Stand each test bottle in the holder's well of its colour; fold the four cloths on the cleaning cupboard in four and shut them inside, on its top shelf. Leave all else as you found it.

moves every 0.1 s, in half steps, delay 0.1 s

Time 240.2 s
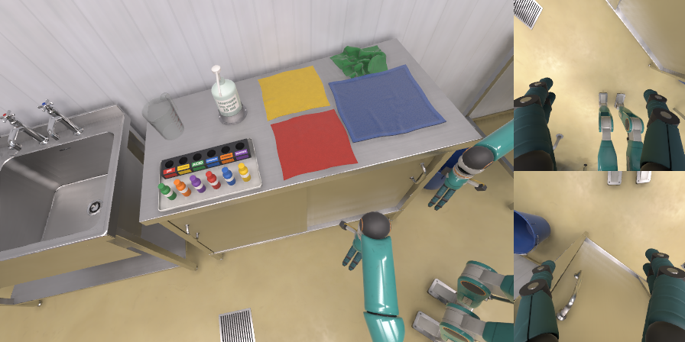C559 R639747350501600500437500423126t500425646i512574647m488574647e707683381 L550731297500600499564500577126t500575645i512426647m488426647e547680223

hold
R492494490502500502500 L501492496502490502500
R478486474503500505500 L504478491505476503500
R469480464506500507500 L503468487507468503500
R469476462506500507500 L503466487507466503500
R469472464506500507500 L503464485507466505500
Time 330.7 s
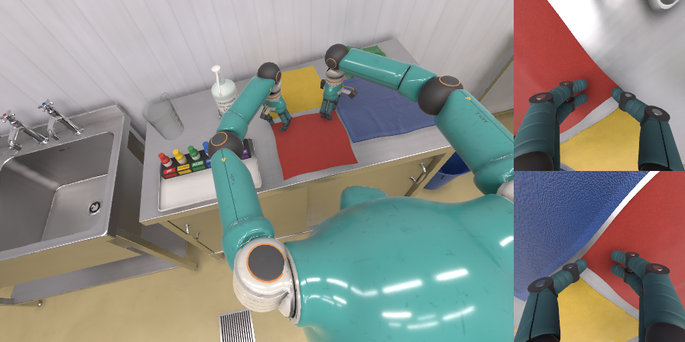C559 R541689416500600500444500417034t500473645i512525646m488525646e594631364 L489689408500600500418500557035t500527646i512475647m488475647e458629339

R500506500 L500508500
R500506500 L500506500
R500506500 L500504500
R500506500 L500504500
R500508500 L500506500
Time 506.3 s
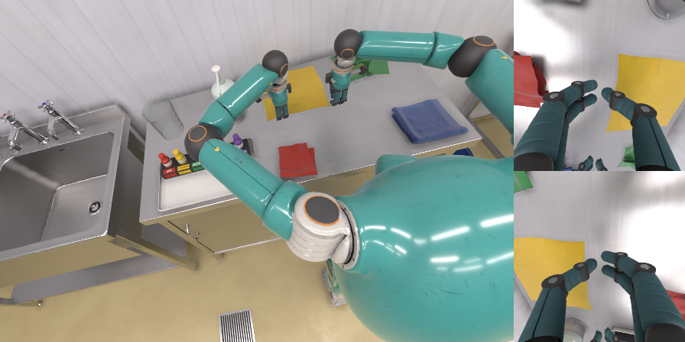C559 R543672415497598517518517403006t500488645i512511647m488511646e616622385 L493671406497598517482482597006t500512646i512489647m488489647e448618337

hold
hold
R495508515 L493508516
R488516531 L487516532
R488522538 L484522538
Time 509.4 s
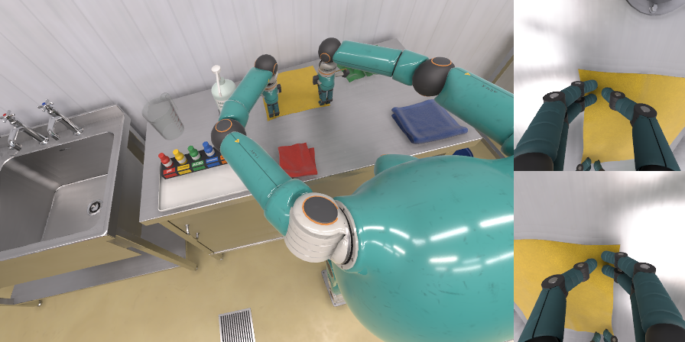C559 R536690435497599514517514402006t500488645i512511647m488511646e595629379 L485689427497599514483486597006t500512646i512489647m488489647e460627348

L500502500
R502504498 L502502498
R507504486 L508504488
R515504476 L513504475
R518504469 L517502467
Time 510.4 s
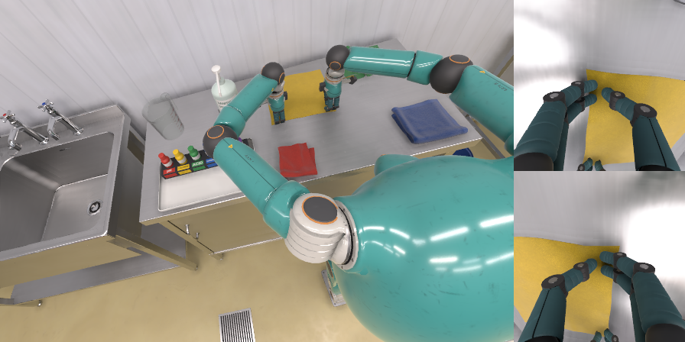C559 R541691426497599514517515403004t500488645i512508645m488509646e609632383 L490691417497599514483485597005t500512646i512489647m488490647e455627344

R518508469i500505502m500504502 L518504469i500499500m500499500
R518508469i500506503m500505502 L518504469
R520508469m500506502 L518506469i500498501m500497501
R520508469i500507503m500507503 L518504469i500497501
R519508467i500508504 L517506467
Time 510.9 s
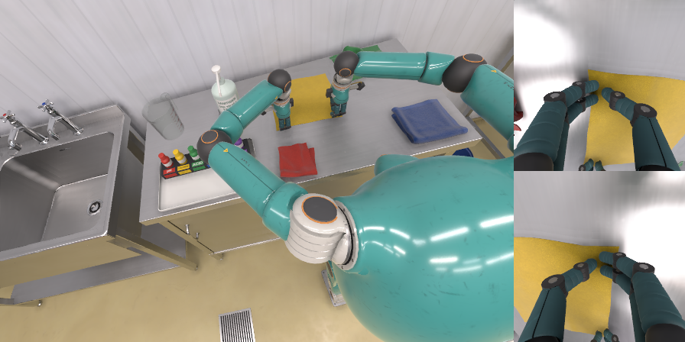C559 R545691417497599515517515403003t500488645i512508645m488508645e618634384 L495691409497599514483485597003t500512646i512491646m488491645e451627341

R517508467i500509504m500507503 L515506468i500495502m500495502
R518508469m500508503 L515506468
R520508469i500510504m500508503 L518506469i500494502m500494502
R520508469 L518506469498500498500m500493503
R518508469i500510503m500508503 L516506470i500493503
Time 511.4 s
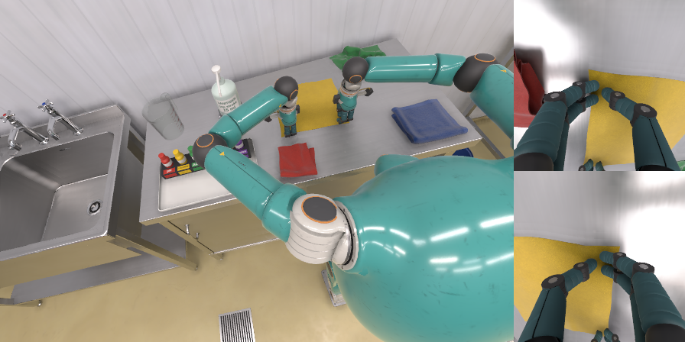C559 R550691409497599515517515403004t500488645i512509646m488510646e625635384 L499691400497599515482485597003t500512646i512492645m488492645e449627338

R512510481i500510503 L510506479i500493503m500493503
Ri500510503 Lm500493503
Li500493503
Ri500510504 L500508500m500493503
R500508500t500496500i500514503m500512503 L500506500t500504500i500489503m500489503
R500494500496500499500t500487500i500525502m500522502 L500492500496500499500t500512500i500479502m500479502
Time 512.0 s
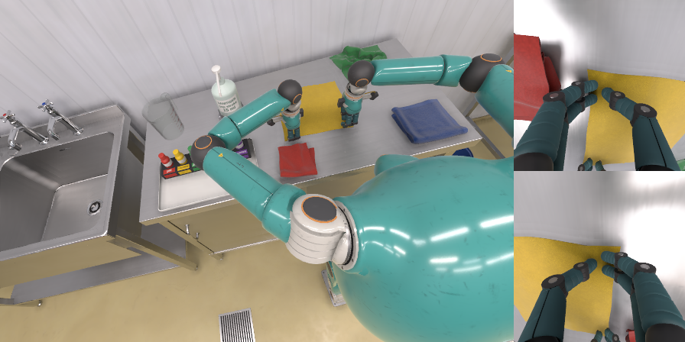C559 R552690405497599514517515403006t500488645i512510646m488511646e628636384 L502691396497599514482486597005t500512646i512490646m488490646e448627337

R500478502493500497500t500481500i500534500m500531500 L498476500494500499500t500519500i500469500m500469500
R499470506493500497500i500531498m500529498 L499470506494502499500i500471498m500471498
R498470509493500497500i500509498m500508498 L500468510494502499500i500492498m500492498
R498478517493500497500i500493499m500495499 L498476517493500497500i500505499m500504499
R494480528496500499500i500488500m500490500 L495480526i500509500m500509500
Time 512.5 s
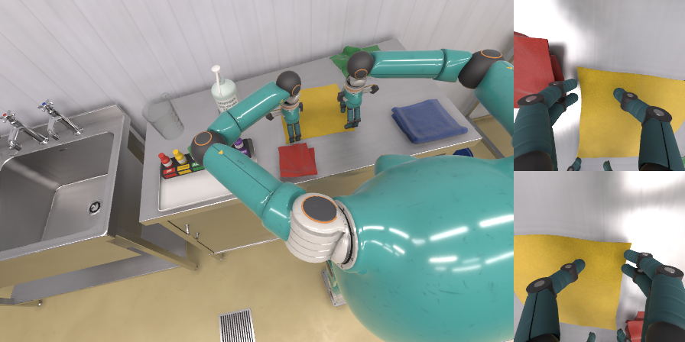C559 R553685405499600509517509402056t500470646i512544646m488541647e626633385 L502685396498600509483491598053t500530646i512460646m488460646e449625339

R494484536496498499500i500490500m500492500 L494484536496500499500
R495486540496498499500m500496500 L493486541494500499500i500503500m500504500
R493490543496500499500 L493490543494500499500m500502500
R493496541494500499500 L493494543496500499500
R494500538 L494500538496500499500
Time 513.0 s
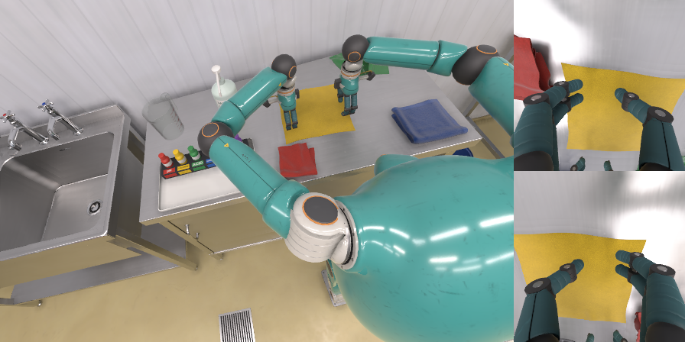C559 R551680415500600505518504402045t500469646i512531646m488531647e620629385 L500680406499600504483496598046t500531646i512469646m488469647e455623344

R494500536496500499500 L494502536496500501500
R495502534 L494504536496500501500
R493504534498500498500 L494504536
R494508536496500499500 L494506536498500498500
R493508532 L493508534496500499500
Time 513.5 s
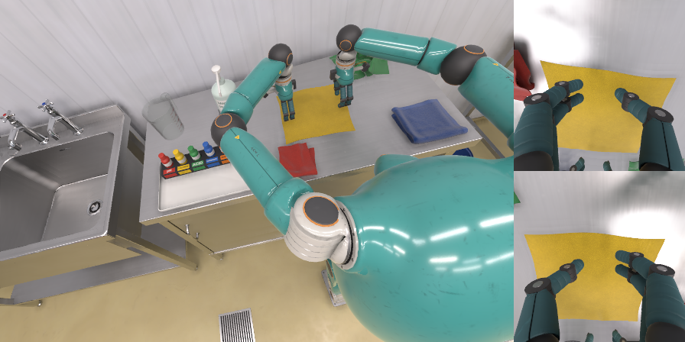C559 R550680424501600500518500402045t500469646i512531646m488531647e612627384 L499680416500600500483500599045t500531646i512469646m488469647e462623350

R496506519 L496508521
R499502506500500500500
R502502500 L500500500
hold
hold
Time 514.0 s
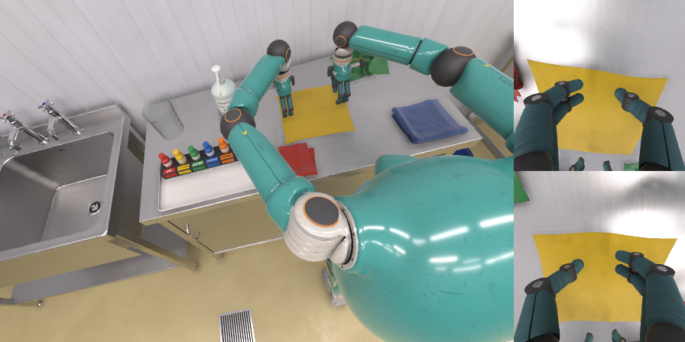C559 R549681429501600498518498402045t500469646i512531646m488531647e607627383 L498681420500600498483502598045t500531646i512469646m488469647e467624353

hold
hold
hold
R508506492500504500500t500497500i500502500m500502500 L504506499500502500500t500503500i500498500m500498500
R517512486500508500500 L508512498500506500500
R519514485500510500500t500498500 L509516496500508500500
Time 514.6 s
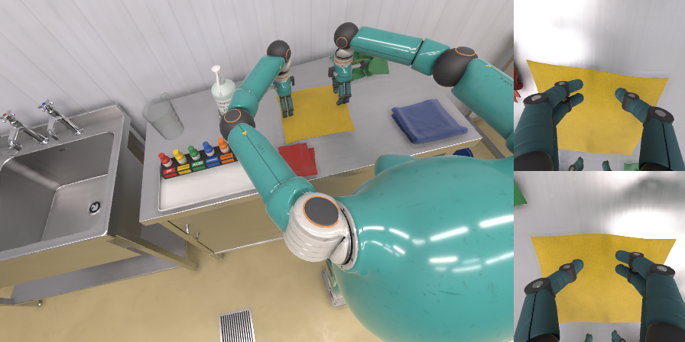C559 R550682428501600498516498401047t500467646i512531646m488532647e608627383 L498682420500600498484502599047t500533646i512468646m488469647e467624353

R514514491500508502500 L507516496502508500500
R507518494500506502500 L502518500
R502520498500504500500 L500520500500502500500
R500524498 L500524500500502500500
R500524500 L500524500
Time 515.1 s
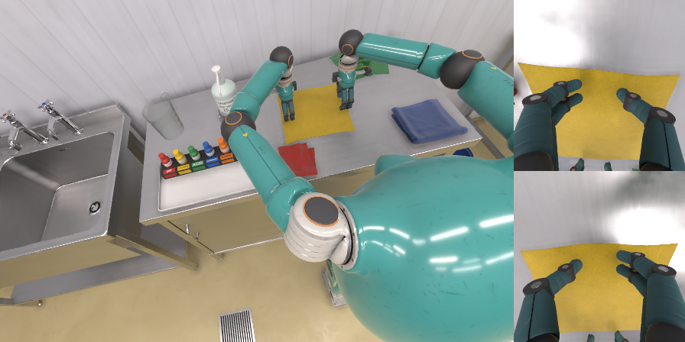C559 R553687426500600499510499401049t500466645i512532646m488533647e614631384 L500687420500600499489501599050t500534646i512467646m488468646e467626353

R500516500 L500516500
hold
hold
hold
R500504500 L500504500
R500506500 L500506500
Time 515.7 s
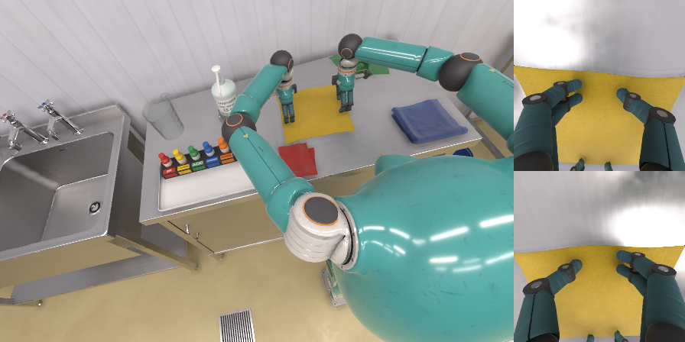C559 R553690426500600499510499401049t500466645i512532646m488533647e614632384 L500690420500600499489501599050t500534646i512467646m488468646e467628353

R500508500 L500506500
R500508500 L500506500
R500508500 L500506500
R500508500 L500506500
L500508500
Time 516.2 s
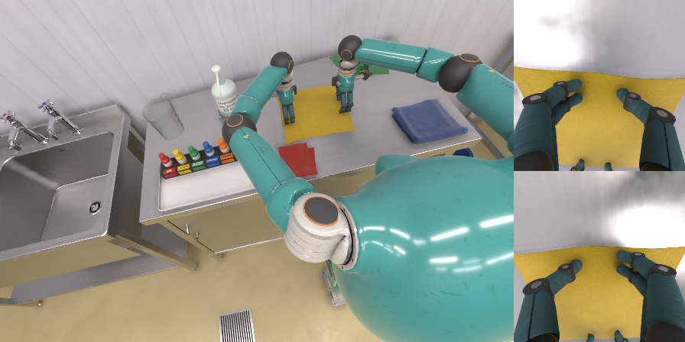C559 R553691426500600499510499401049t500466645i512532646m488533646e614633384 L500691420500600499489501599050t500534646i512467646m488468646e467628353

Rt500504500i500497500m500496500 Lt500495500i500504500m500504500
Rt500505500i500496500m500495500 Lm500505500
Lt500495500
Rt500505500i500496500m500495500 Lt500495500i500504500m500505500
Rt500505500i500496500m500495500 L500506500t500495500i500504500m500505500
Lt500495500i500504500
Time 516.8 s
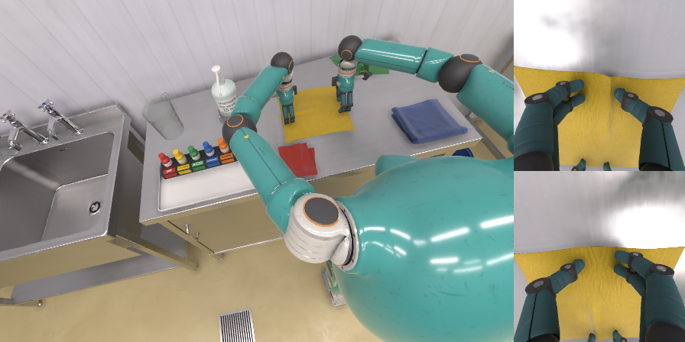C559 R552691426500600499510499401041t500470645i512529646m488528646e614633384 L500691420500600499489501599041t500530646i512471646m488472646e467628353

R500506502t500504500i500496500m500496500 L498504500t500495500i500504500m500505500
Rt500504500m500496500 Lt500495500i500504500m500504500
R502504500t500504500i500497500m500496500 Lt500495500m500504500
R502504500t500504501i500497501m500496501 Lt500495500i500504501m500504500
Rt500504501i500497501m500496501 Lt500495500m500504500
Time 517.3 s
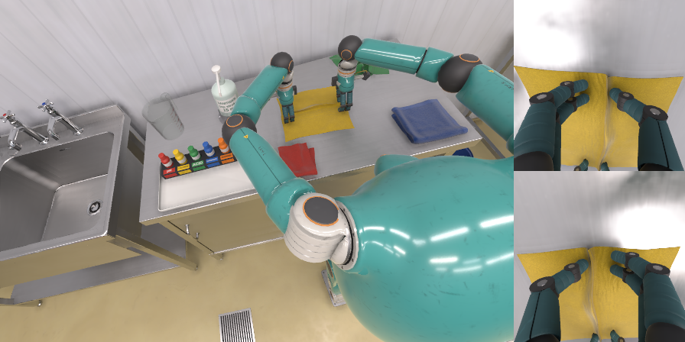C559 R552691426500600499510499401030t500476645i512524646m488523646e614633384 L500691420500600499489501599028t500523645i512477646m488478646e467628353

R500506502t500504500i500497500m500495500 Lt500496500i500504500m500504500
Rt500505500i500496500m500494500 Lt500496500i500505500m500504500
Rt500505500i500495500m500494500 Lt500496500m500504500
Rt500505500m500495500 Lt500496500i500504500m500504500
Rt500505500i500496500m500495500 L500506500t500496500i500504500m500504500
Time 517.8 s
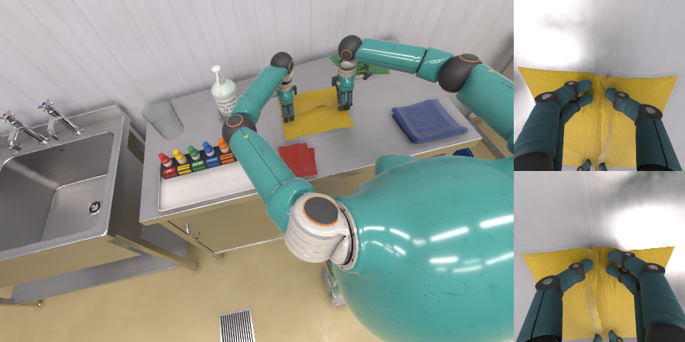C559 R552691426500600499510499401018t500482645i512519646m488516647e614633384 L500691420500600499489501599017t500517645i512482646m488484646e467628353

R502508500t500505500i500496500m500495500 Lt500496500i500504500m500505500
Rt500504500i500496500m500495500 Lt500496500i500504500
Rt500504500i500496500m500495500 Lt500496500i500504500m500505500
Rt500504500i500497500m500495500 L498508500t500496500i500504500m500505500
Rt500504501i500497501m500495500 Lt500496500m500505500
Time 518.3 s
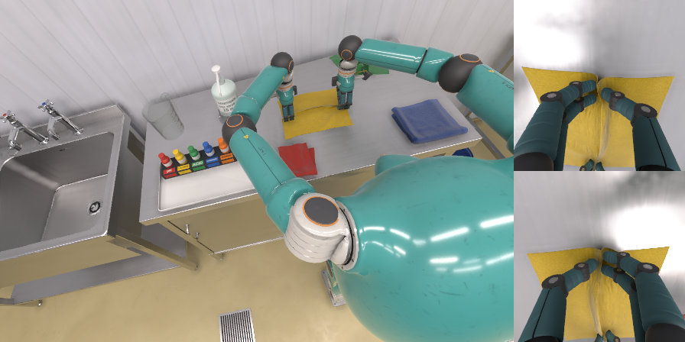C559 R552691426500600499510499401004t500490645i512512646m488509646e614633384 L500691420500600499489501599005t500511645i512488646m488489646e467628353

Rt500504501i500497501m500495500 Li500504500m500505500
Rt500499500i500496500m500495500 L498508500t500496500m500505500
Rt500499499i500494500m500493499 Lt500501500i500504500m500505500
Rm500498499 L498508500i500505500m500501500
Ri500494500 Li500505500
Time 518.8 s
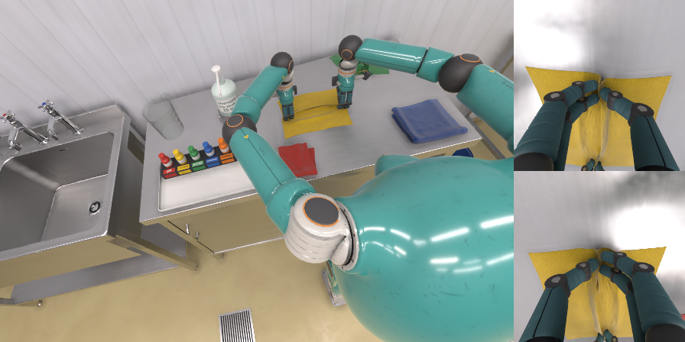C559 R552690425500600499511499401000t500490646i512509647m488505647e614633384 L500691420500600499489501599000t500509646i512490647m488493647e467628353

Ri500494500 L498506502i500506500
R501508504t500501500i500494500 Li500506500
Rt500506498i500496498m500494498 Li500506500
R502506502t500516492i500489494m500486494 Lt500494498i500504498m500505498
Rt500525486i500483490m500480490 Lt500483492i500511494m500513494
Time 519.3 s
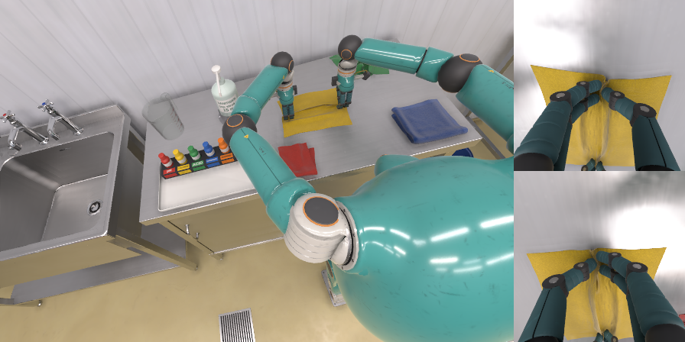C559 R552690426500600499510499401000t500488646i512503647m488506647e613633384 L500691420500600499489501599000t500512646i512496647m488493647e467628353

R502506502t500527485i500480489m500479489 Lt500475486i500518490m500520490
R502508502m500480489 Lt500473484i500520488m500521488
Lm500521489
Lt500474485
R502508502 Li500520489
L498508498
hold
R502510502 L496508501
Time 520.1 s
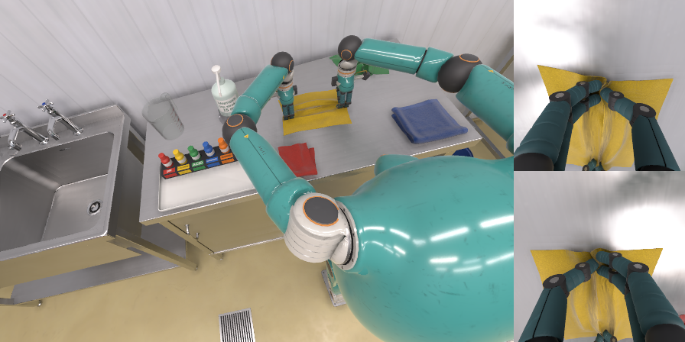C559 R552691426500600499510499401000t500490645i512503646m488503646e614633384 L500691420500600499489501599000t500510645i512496646m488495646e467628353

L496508501
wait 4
R502508502
hold
hold
hold
R502488502 L496486501
R502466502 L496466501
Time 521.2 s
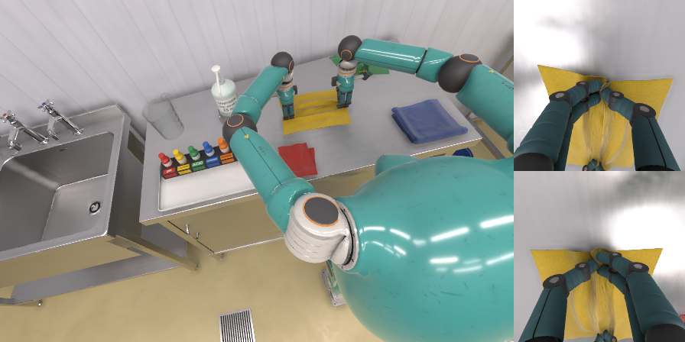C559 R552691426500600499511499401000t500490645i512503646m488503646e613633384 L500691420500600499489501599000t500510645i512495647m488496646e467628353

R500448502 L498450500
R502448498 L500448498
R502452498500500500500 L501450496
R502454500502498500500 L503452495502498500500
R504452499502496500500 L505452493502496502500
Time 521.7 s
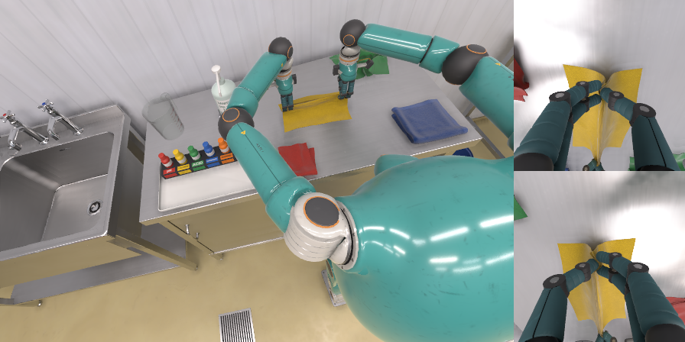C559 R552677426500600500511500401000t500490645i512503646m488503646e614627384 L500677419500600500489501599000t500510645i512495647m488496646e467622353

R505452495502496502500 L506454489502496502500
R508456492 L507456486502496502500
R510464492502498500500 L511462483502496500500
R514468489504496499500 L516466480502496500500
R518470482 L521470475502498500500
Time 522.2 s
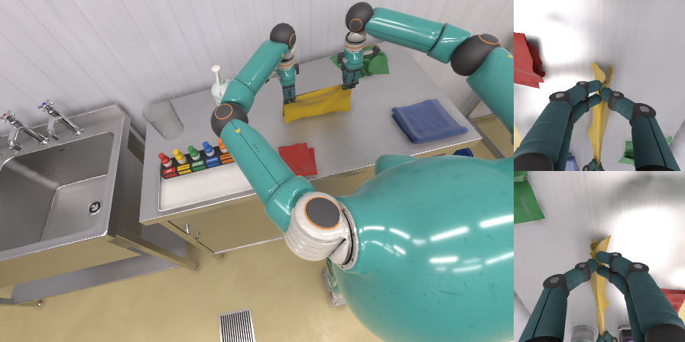C559 R554665424499600502514502401000t500490645i512503646m488503646e617621385 L502665416500600503485497599000t500510645i512495647m488496646e464616351

R527472474502498502500 L528476467502498500500
R532478468502496502500e548488502 L531480464502496502500
R534484468502496500500e551482499 L535484464502496502500
R534490468502498500500e549478497 L535490464502498500500
R534498468e546488496 L533498464
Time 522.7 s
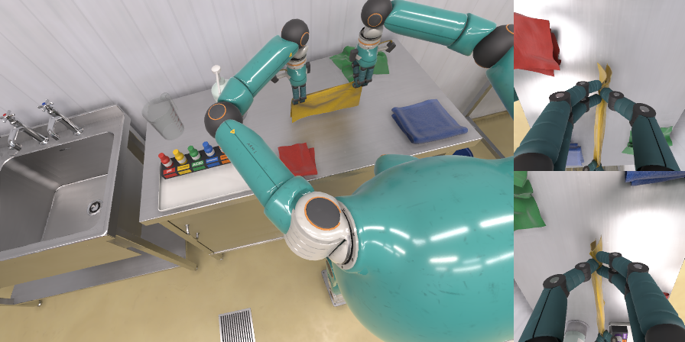C559 R562659416499600506517506402000t500490645i512503646m488503646e628618385 L510659407499600506483494598000t500510645i512495647m488496646e461613349

R534500468 L533500466
R535502466 L535502466
R537502465 L537502465
R537500465 L537502465
R537500465e543488489 L535500466
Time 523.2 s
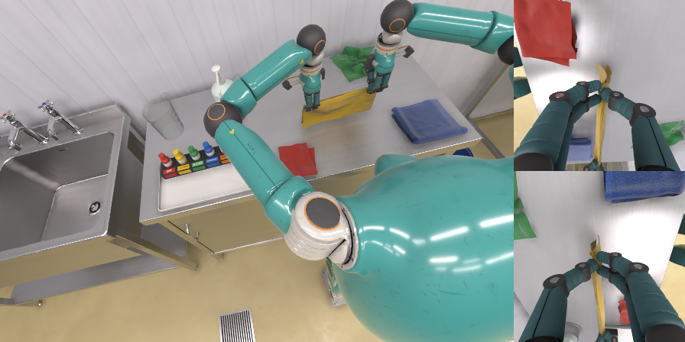C559 R572658407499600506517506402000t500490645i512503646m488503646e641617384 L520659397499600506483494598000t500510645i512495647m488496646e461612349

R535502464e544476486 L533500466
R533500464e540480487 L533500466
R533502464 L533504464
R529502463 L529504463
R524502460498500498500 L524502460498500500500
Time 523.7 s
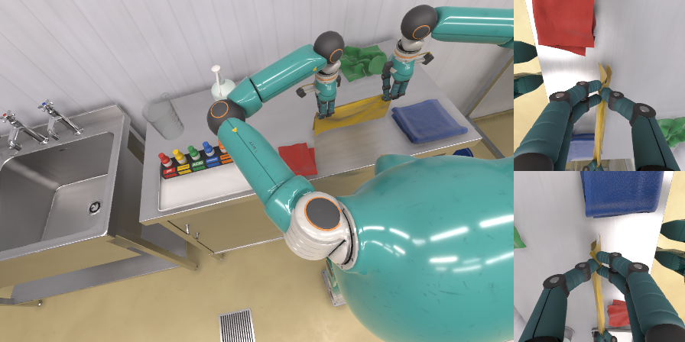C559 R581659397499600506517506402000t500490645i512503646m488503646e653614380 L529659388499600506483494598000t500510645i512495647m488496646e463612350

R519504457496500499500 L519504455
R514506454 L516506451498500498500
R512506454 L512506454
R508504472 L506504472
L502502491498500500500
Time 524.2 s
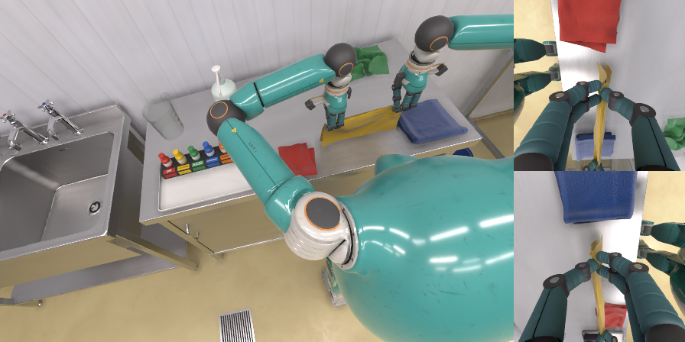C559 R585660385499600505517505402000t500490645i512503646m488503646e659614377 L533660376499600505483495598000t500510645i512495647m488496646e463612350

hold
R500500500
hold
hold
hold
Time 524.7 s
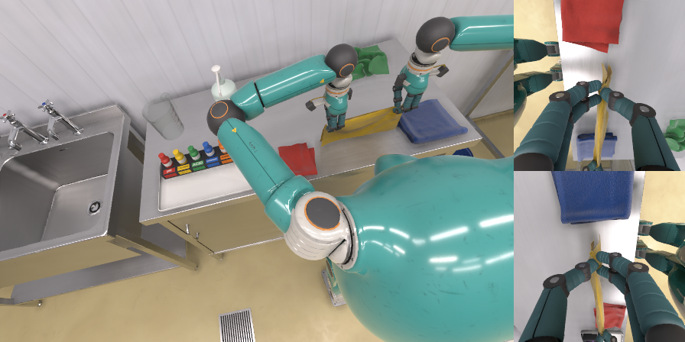C559 R585660385499600504517504402000t500490645i512503646m488503646e659614377 L533660375499600504483496598000t500510645i512495647m488496646e463612350

hold
hold
hold
hold
hold
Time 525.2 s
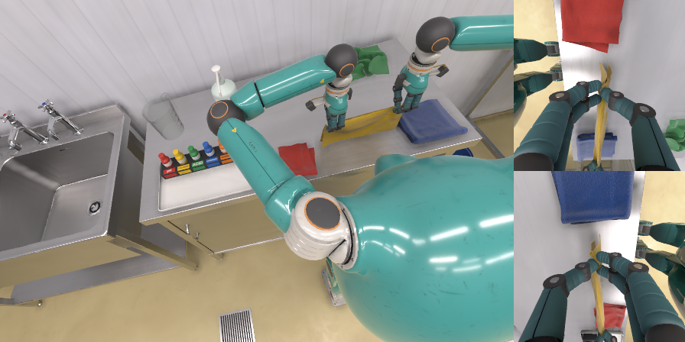C559 R585660385499600504517504402000t500490645i512503646m488503646e659614377 L533660375499600504483496598000t500510645i512495647m488496646e463612350

hold
hold
hold
hold
hold
